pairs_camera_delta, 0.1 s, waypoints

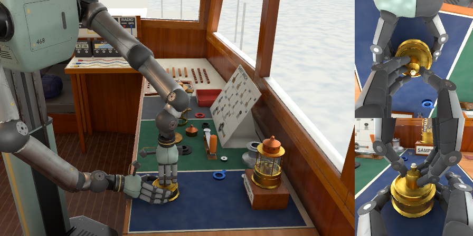R -54 253 1231, 94 14 30, 24 35 -91, 88, tips 0 -55 145, 23 74 147, 0 51 147, -23 49 147. L -37 219 1220, -1 89 45, -11 -45 89, 22, tips 0 18 144, 23 -17 145, 0 -21 146, -23 -12 144. Base. Camera 810, 0 -89 -45

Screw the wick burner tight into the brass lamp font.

R: position x=+0 y=+2 z=-2 rotation rx=-0.2 ry=+0.2 rz=+0.2 grip=-14 thumb thumb_x=+0 thumb_y=+21 thumb_z=-1 index index_x=+0 index_y=-1 index_z=+0 middle middle_x=+0 middle_y=-11 middle_z=+1 ring ring_x=+0 ring_y=-11 ring_z=+0 | L: position x=-1 y=+2 z=-3 rotation rx=-0.1 ry=+22.8 rz=+11.5 grip=-15 thumb thumb_x=+0 thumb_y=-17 thumb_z=-7 index index_x=+0 index_y=+9 index_z=-3 middle middle_x=+0 middle_y=+14 middle_z=-4 ring ring_x=+0 ring_y=+4 ring_z=-1 | base forward=+0 left=+0 turn_left=+0.0
